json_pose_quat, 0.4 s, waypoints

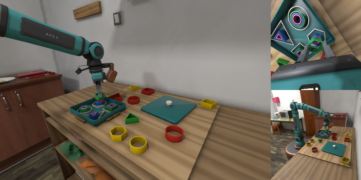R 629 80 85, 1 -1 -100, 39 92 0, 45. Base. Camera 304 -543 340, 65 68 -34, 71 -70 -5
{"arm": {"position": [0.629, 0.080, 0.085], "rotation": [0.003, 0.197, 0.980, -0.003], "gripper": 0.045}, "base": [0.000, 0.000, 0.000]}

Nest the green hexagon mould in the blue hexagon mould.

{"arm": {"position": [0.626, 0.088, 0.078], "rotation": [-0.001, 0.206, 0.978, 0.002], "gripper": 0.041}}
